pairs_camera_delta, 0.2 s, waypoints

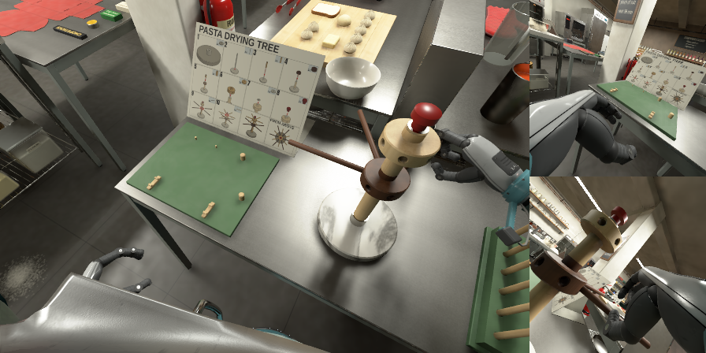R 340 -41 536, -45 -8 89, -36 -90 -26, 13, tips 17 27 106, 17 67 107, 6 44 74. L -270 199 563, 76 -4 65, 49 70 -52, 54, tips 15 -12 124, 21 -81 125, 4 -81 125. Base. Camera 634, 0 -59 -81

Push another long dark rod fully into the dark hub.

R: position x=+29 y=-1 z=-27 rotation rx=+0.5 ry=-3.3 rz=+4.8 grip=+1 thumb thumb_x=+0 thumb_y=+0 thumb_z=+0 index index_x=-1 index_y=-1 index_z=+1 middle middle_x=-1 middle_y=+0 middle_z=+0 | L: position x=+0 y=+0 z=+0 thumb thumb_x=+0 thumb_y=+0 thumb_z=+0 middle middle_x=+0 middle_y=+0 middle_z=+0
